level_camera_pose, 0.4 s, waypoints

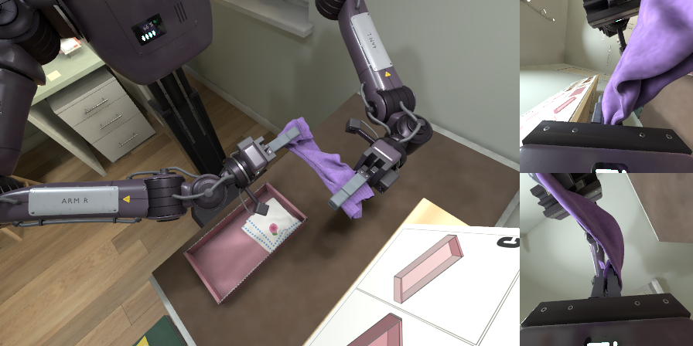R 13 394 336, 80 0 60, -27 89 36, 4. L 82 411 186, -76 0 -65, -8 99 9, 4. Base. Camera 736, -12 84 53, 99 14 0
R503599334580500560473589536004 L521603296424500435492599509004 B500500500

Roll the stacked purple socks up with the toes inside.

R503602334580500560464579549000 L519595299424500435508599492000
